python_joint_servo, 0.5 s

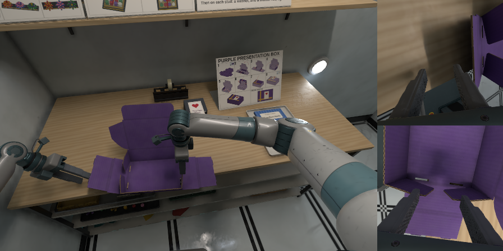R joints 58 17 -83 101 59 -92 -10, 512 -3 891, 1 0 -100, 100 2 1, 73. L joints 8 48 -8 89 80 -87 7, 488 415 854, 3 -53 -85, 4 -85 53, 48. Torso joints 855. Base. Camera 128 -3 1577, 65 -5 -76, -7 -100 0
right.servo_j([1.017, 0.295, -1.455, 1.754, 1.028, -1.609, -0.172])
right.gripper.move(0.073)
left.servo_j([0.139, 0.841, -0.145, 1.559, 1.403, -1.512, 0.131])
left.gripper.move(0.048)
torso.move(0.855)
base.move(0.000, 0.000, 0.000)

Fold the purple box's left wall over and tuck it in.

right.servo_j([0.997, 0.294, -1.466, 1.722, 1.020, -1.582, -0.194])
right.gripper.move(0.063)
left.servo_j([0.146, 0.840, -0.148, 1.554, 1.402, -1.516, 0.131])
torso.move(0.854)
